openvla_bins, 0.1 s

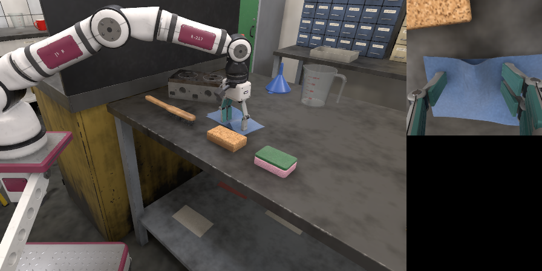R 109 -48 884, 3 84 54, -62 -41 67, 76. Camera 1281, 1 -86 -50

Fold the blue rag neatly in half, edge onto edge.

127 128 129 128 128 127 170
